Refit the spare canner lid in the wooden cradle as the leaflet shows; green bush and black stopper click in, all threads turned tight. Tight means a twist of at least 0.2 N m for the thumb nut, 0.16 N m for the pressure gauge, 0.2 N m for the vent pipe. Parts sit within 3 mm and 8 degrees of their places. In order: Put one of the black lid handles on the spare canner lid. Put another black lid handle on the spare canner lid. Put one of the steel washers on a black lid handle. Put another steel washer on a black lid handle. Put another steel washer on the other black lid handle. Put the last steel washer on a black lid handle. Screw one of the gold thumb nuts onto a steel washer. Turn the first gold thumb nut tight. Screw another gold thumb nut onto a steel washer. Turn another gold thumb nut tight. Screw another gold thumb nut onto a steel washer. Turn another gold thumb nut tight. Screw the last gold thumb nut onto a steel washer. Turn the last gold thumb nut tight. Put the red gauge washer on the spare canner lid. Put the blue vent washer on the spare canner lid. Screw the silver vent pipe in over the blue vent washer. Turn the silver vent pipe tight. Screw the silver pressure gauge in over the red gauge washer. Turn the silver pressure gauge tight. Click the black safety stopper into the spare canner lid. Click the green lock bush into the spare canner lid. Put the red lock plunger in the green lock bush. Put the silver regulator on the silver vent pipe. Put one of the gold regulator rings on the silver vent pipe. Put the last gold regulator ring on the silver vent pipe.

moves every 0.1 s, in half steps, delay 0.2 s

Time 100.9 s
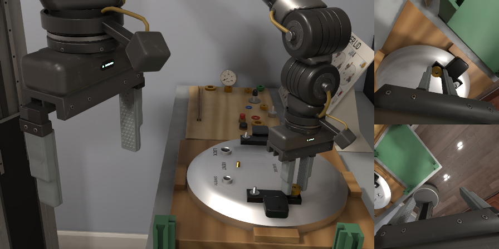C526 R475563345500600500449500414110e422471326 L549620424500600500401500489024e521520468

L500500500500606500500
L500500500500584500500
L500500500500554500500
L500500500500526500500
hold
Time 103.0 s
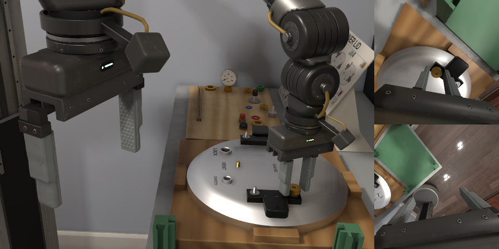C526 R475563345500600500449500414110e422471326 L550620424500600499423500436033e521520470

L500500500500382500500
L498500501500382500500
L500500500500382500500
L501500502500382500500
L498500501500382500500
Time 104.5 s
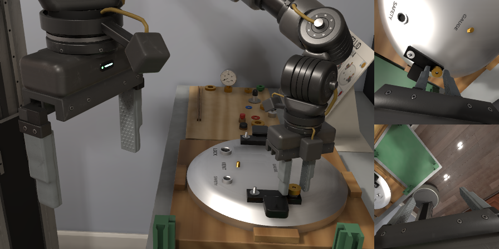C526 R475563345500600500449500414110e422471326 L550620424500600500588500548033e521528475

L500500500500386500500
L500500500500404500500
L498500501500428500481
L500498500500460500500
hold
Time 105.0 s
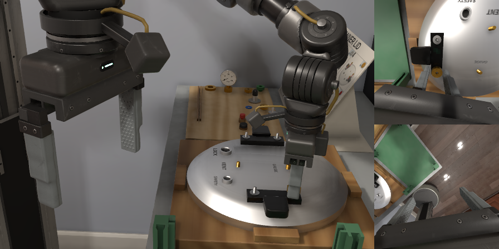C526 R475563345500600500449500414110e422471326 L549620424500600500514500599033e520531477

hold
hold
hold
L500500500498504501500
L500500500498524501500
L500500500500548500500
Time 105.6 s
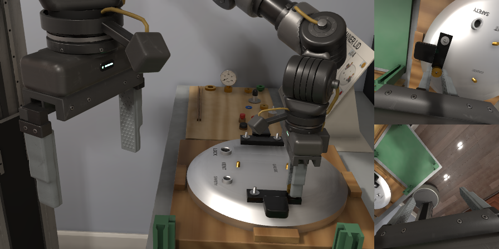C526 R475563345500600500449500414110e422471326 L550620424500600500503500600024e520531477

L499500498500578500500
L499500498500602500500
L499500498500614500500
L499500498500618500500
L500500500500618500500
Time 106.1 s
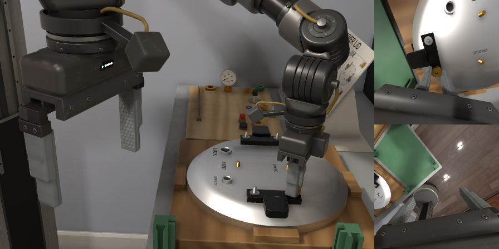C526 R475563345500600500449500414110e422471326 L549620424500600500573500568024e521528475

L500500500500618500500
L500500500500618500500e498484485
L500500500500620500500
L500500500500618500500
L500500500500618500500
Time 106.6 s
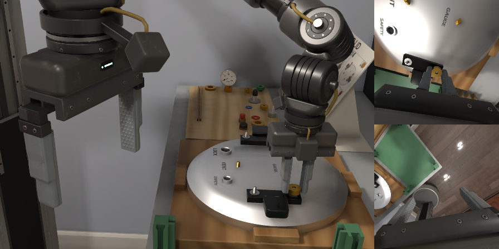C526 R475563345500600500449500414110e422471326 L549620424500600500596500473024e520525472

L500502500500618500500
L499502498500620500500
L500502500499618498500
L500502500499618498500
L500502500500618500500
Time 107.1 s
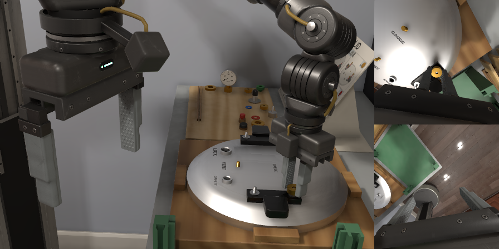C526 R475563345500600500449500414110e422471326 L549620424500600500527500404024e519523469

L500502500500618500500
L499502498500618500500
L501502497500618500500
L501502497500618500500
L499500498499618498500
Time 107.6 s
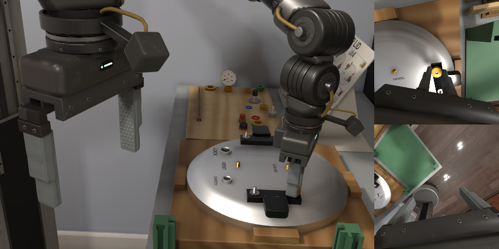C526 R475563345500600500449500414110e422471326 L549620424500600500440500420024e519521467

L500500500499618498500
L500500500500618500500
L500500500500620500500
L500502500500614500500
L500502500500594500500
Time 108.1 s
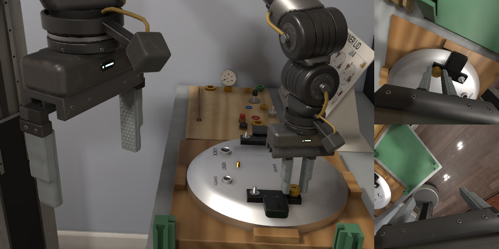C526 R475563345500600500449500414110e422471326 L549620424500600500400500509023e522518469

L500500500500572500500
L500500500500540500500
hold
hold
hold
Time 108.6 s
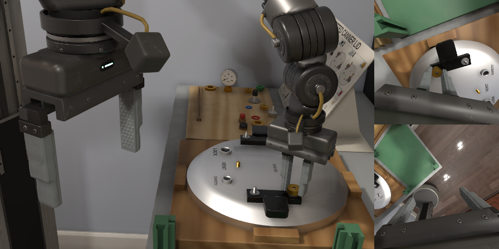C526 R475563345500600500449500414110e422471326 L549620424500600500419500558023e524516469

L500500500500500500510
hold
hold
hold
L500500500500488500500
L500500500500466500500
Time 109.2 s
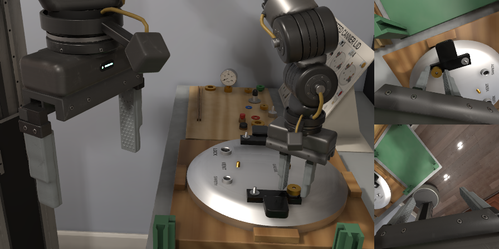C526 R475563345500600500449500414110e422471326 L549620424500600500419500558033e523516469

L500500500500436500500
L500500500500408500500
L501500502500388500500
L500500500500382500500
L498500501500382500500
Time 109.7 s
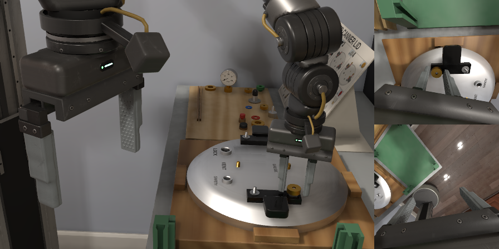C526 R475563345500600500449500414110e422471326 L550620424500600500401500513033e522518469

L500498500500382500500
L501500502500382500500
L500500500500382500500
L498500501500382500500
L498500501500382500500
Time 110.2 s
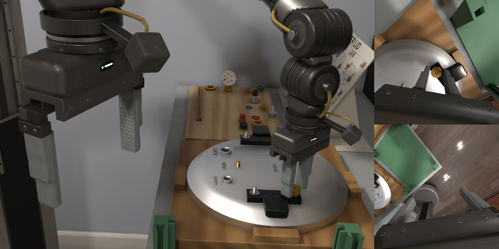C526 R475563345500600500449500414110e422471326 L550620424500600499437500422033e520521469

L501500502500382500500
L500500500500382500500
L498500501500380500500
L500500500500384500500
L501500502500382500500
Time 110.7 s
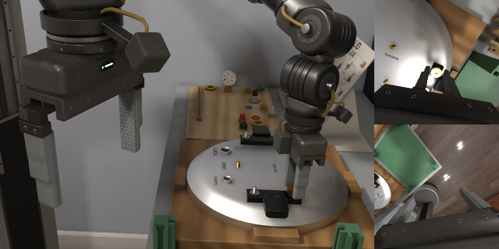C526 R475563345500600500449500414110e422471326 L549620424500600500534500406033e520523470

L500500500498382501500
L500500500500382500500
L500498500500382500500
L497500499500382500500
L500500500500380500500e502510511
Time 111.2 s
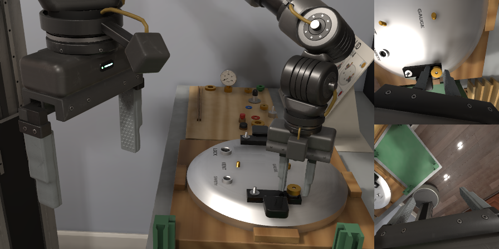C526 R475563345500600500449500414110e422471326 L550620424500600500598500479033e520525472

L500500500498380501500
L501500502498382501500
L499500503500394500500
L500500500500416500500
L500500500500446500481e498502501
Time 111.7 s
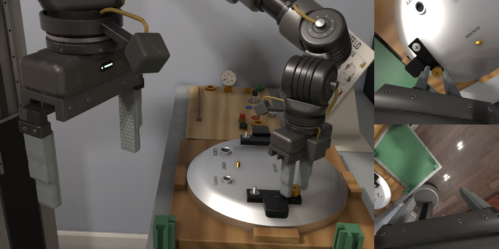C526 R475563345500600500449500414110e422471326 L549620424500600500569500572033e521529476

L500500500500474500500
L499498498
hold
L499500498500512500500
L499500498500534500500
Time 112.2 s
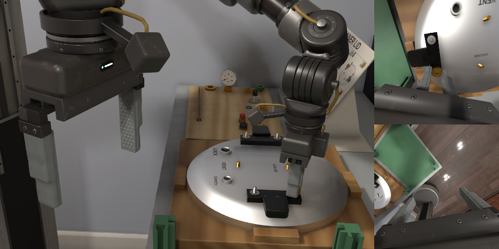C526 R475563345500600500449500414110e422471326 L550620424500600500541500591024e521529476

L499500498500564500500
L499500498500592500500
L500500500500612500500
L500500500500618500500
L500500500500620500500
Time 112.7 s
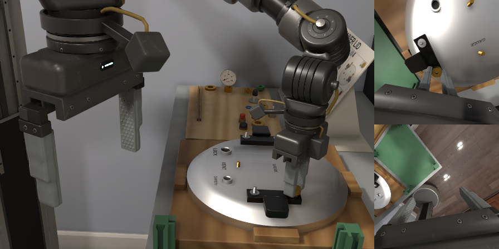C526 R475563345500600500449500414110e422471326 L550620424500600500579500561023e521527474

L500500500500618500500
L500500500500620500500
L500500500500618500500
L500500500500620500500
L500500500500618500500
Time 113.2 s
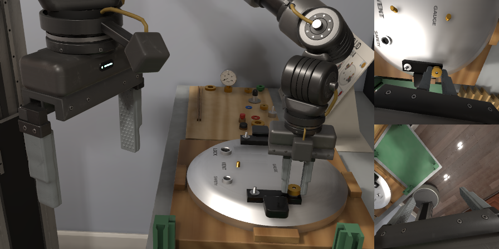C526 R475563345500600500449500414110e422471326 L549620424500600500593500464023e520524471

L500500500499620498500
L500500500499618498500
L500500500499618498500
L502500499500618500500
L502500499500620500500
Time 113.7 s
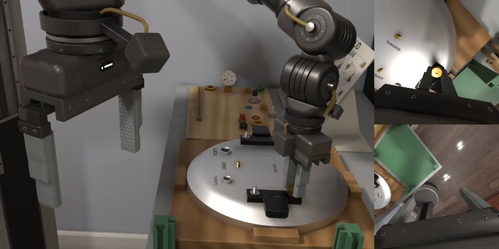C526 R475563345500600500449500414110e422471326 L549620424500600500518500402023e520523469

L501500497501620497500
L501500497501620497500
L501500497499620498500e520490509
L501500497500620500500
L501500497500620500500
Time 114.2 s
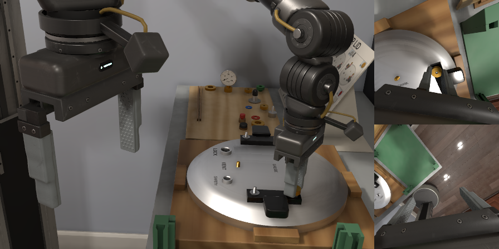C526 R475563346500600500449500414110e422471326 L549621425500600500419500441023e519521468

L501500497500618500500
L500500500500486500500
hold
L500500500
hold
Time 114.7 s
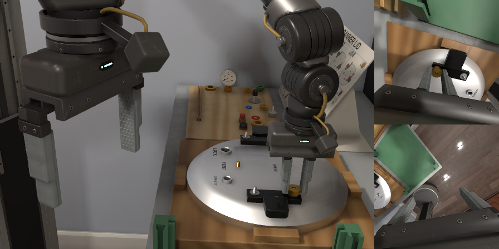C526 R475563345500600500449500414110e422471326 L549621424500600500403500475023e521519468

hold
L500498500500510500500
L500498500500520500500
L500498500498530501500
L500498500498532501500
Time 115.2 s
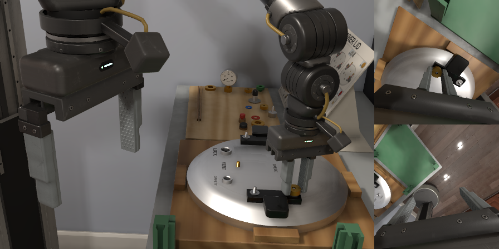C526 R475563345500600500449500414110e422471326 L549621424500600500402500479023e521519468

L500498500500532500500
L500498500500530500500
L500498500500520500500
hold
hold
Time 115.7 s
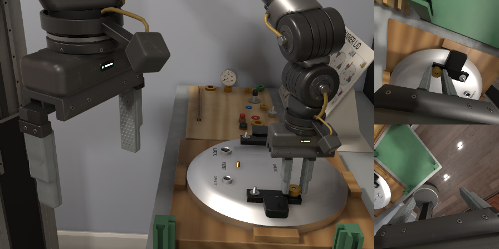C526 R475563345500600500449500414110e422471326 L549621424500600500400500500023e522518469

L500498500500504500511
hold
hold
hold
L498498501
L498488501500500500500
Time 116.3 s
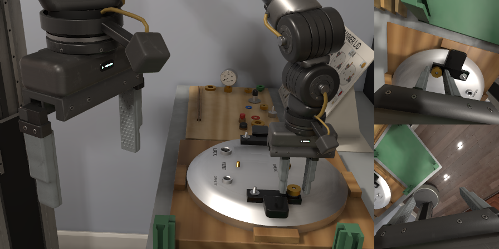C526 R475563345500600500449500414110e422471326 L550620424500600500400500503034e522518468

L500476504500498500500
L501470518500494500500
L502470534500490500503
L502478562500486500500
L504488587500484500500
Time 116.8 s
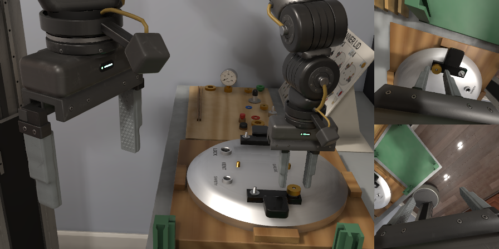C526 R475563345500600500449500414110e422471326 L549615427500600500400500499034e530514476

L504496615500480500500
L503498629499478503500
L502500639499476503500
L502500639501476502500
L503504641500474500500
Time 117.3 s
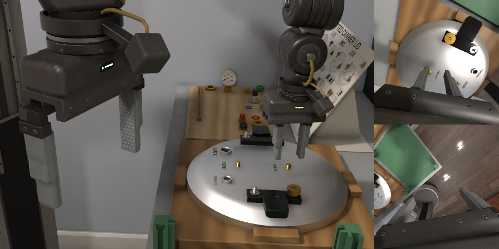C526 R475563345500600500449500414110e422471326 L551613455500600500402500482037e544512506

L503506636500474500500
L503510641501474502500
L503512641501476502500
L503520641500476500500
L503526636500476500500
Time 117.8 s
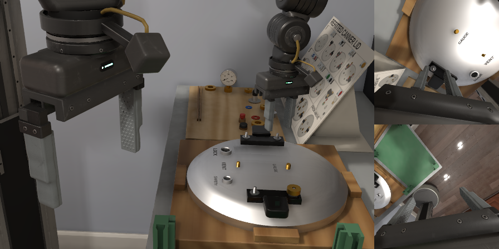C526 R475563345500600500449500414110e422471326 L552615486500600500407500463037e546512540

L502538627500476500500
L503546613500478500500
L501554583500482500500
L501556556500486500500
L501546525500492500500
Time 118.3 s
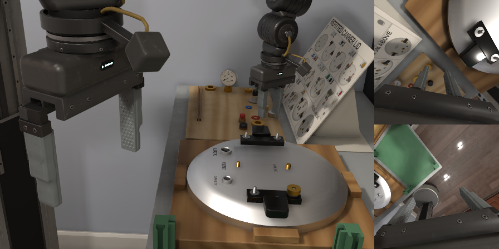C526 R475563345500600500449500414110e422471326 L553623517500600500416500445037e539514562

L501530509
L500514500
L500504500
hold
hold
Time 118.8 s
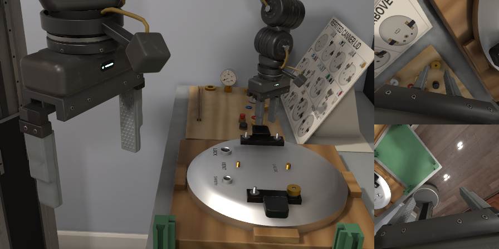C526 R475563345500600500449500414110e422471326 L553632522500600500419500441037e538517562

hold
L503516498
L506530499
L503532498
L503524498
L502520499
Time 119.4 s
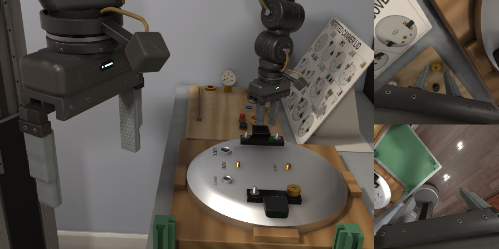C526 R475563345500600500449500414110e422471326 L554636522500600500419500441037e537520559

L500518500
L498512501
hold
hold
L500500500500500500478
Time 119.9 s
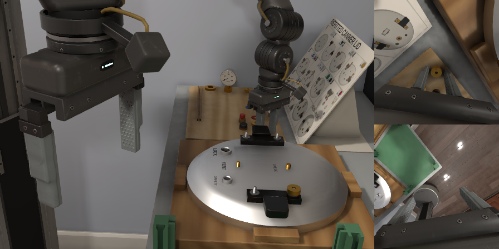C526 R475563345500600500449500414110e422471326 L554640522500600500419500441037e537523558

hold
hold
hold
hold
hold
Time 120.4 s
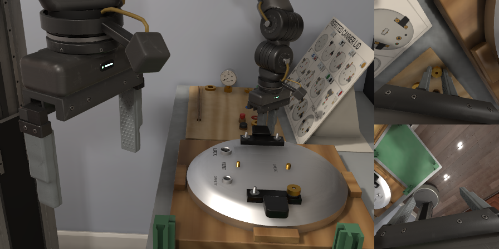C526 R475563345500600500449500414110e422471326 L554640522500600500419500441025e537523557

L500486500500496500500
L500470500500488500500
L502444499500466500500
L499426498500442500500e505458532
L496414482500426500500
L491416461501418502500
L484432428501408502500
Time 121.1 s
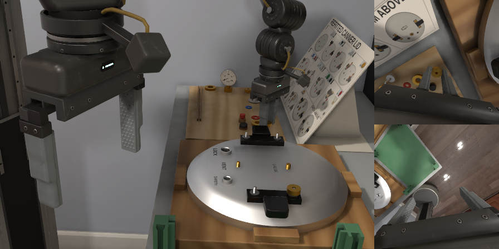C526 R475563345500600500449500414110e422471326 L554626521500600500444500417025e538515564

L478454401501402502500
L474468380500398500500
L474476376500396500500
L473480374500394500500e516528399
L470482378501396502500e517514389
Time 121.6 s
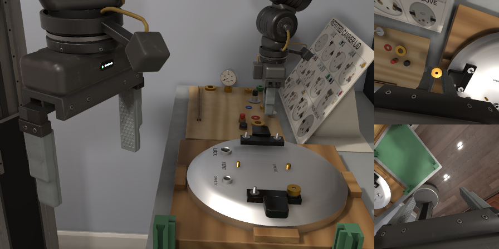C526 R475563345500600500449500414110e422471326 L549614497500600500525500403025e541518551

L472482377501396502500e519496381
L472482377501396502500e516482376
L472480377500394500500e510474374
L472478377500394500500e500476373
L472480377500394500500e490478372
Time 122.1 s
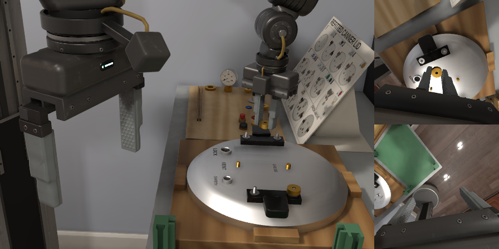C526 R475563345500600500449500414110e422471326 L542610469499600500587501451025e545517522

L470480378500394500500e481480376
L471482379500396500500e471482379
L474486385500402500500e463486385
L478498401500416500500e457500402
L483510422500434500500e456512424
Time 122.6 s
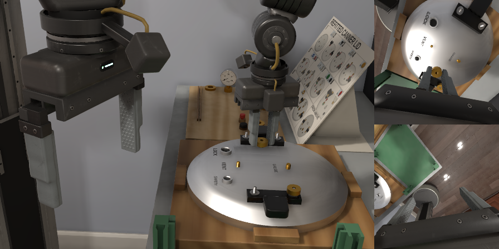C526 R475563345500600500449500414110e422471326 L535606439499600500593500537025e539512491

L489520455500460500500
L496522482499484498500
L499516498
hold
hold
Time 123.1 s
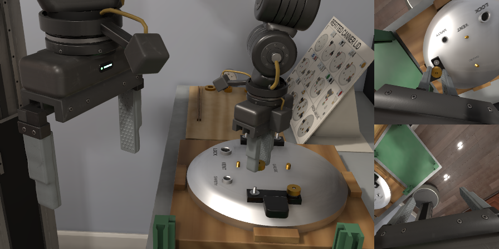C526 R475563345500600500449500414110e422471326 L532609425500600500571500570025e532515480

hold
hold
hold
hold
hold
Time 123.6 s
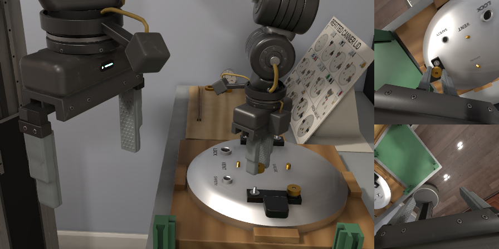C526 R475563345500600500449500414110e422471326 L532609425500600500571500570025e532515480

hold
L499516503
L499532503
L498540501
L500534500
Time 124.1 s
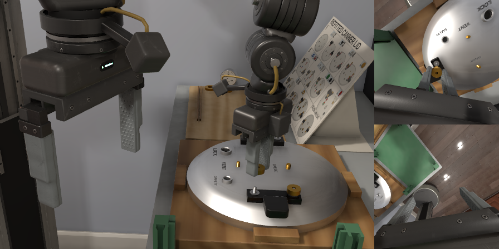C526 R475563345500600500449500414110e422471326 L532612426500600500571500570025e531517480

hold
L498508501
hold
hold
hold
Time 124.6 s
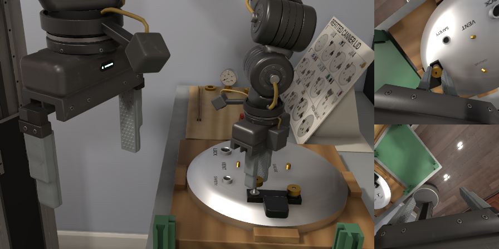C526 R475563345500600500449500414110e422471326 L532617426500600500571500570025e529520479

L500500500
L500506500
L500510500
L498510501
L500510500
L500510500
L500508500
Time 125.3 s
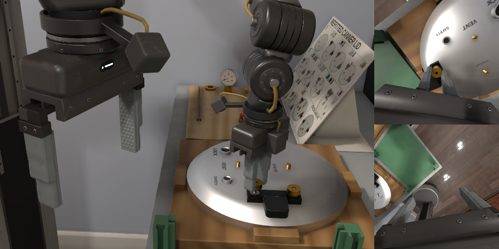C526 R475563345500600500449500414110e422471326 L531619426500600500571500570025e528521479

hold
hold
L500500500500522500500
L500500500500548500500
L500500500500580500500
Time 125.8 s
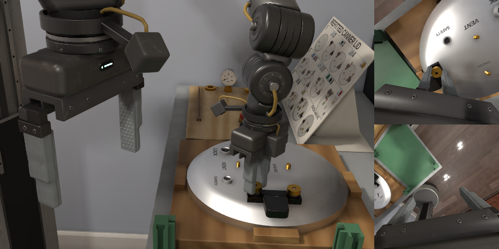C526 R475563345500600500449500414110e422471326 L532620425500600500574500567025e528521478

L500500500500602500500e506472487
L500500500500614500500
L500500500500618500500
L500500500500618500500
L500500500500618500500e500466481
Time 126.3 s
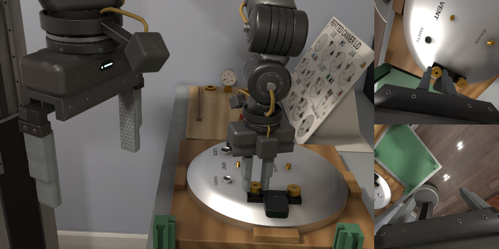C526 R475563345500600500449500414110e422472326 L532620425500600500600500499025e529515475

L500500500500618500500
L500500500500618500500e499478487
L500500500500618500500e500492496
L500500500500618500500e500500500
L500500500500616500500e498500501
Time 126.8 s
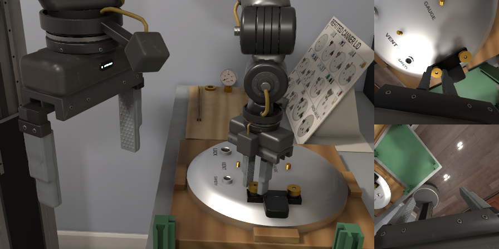C526 R475563345500600500449500414110e422472326 L532620425500600500551500414025e529510472

L500500500500618500500e498502501
L500500500500618500500e499502503
L500500500500618500500e501498502
L500500500500618500500e500498500
L500500500500614500500e500498500
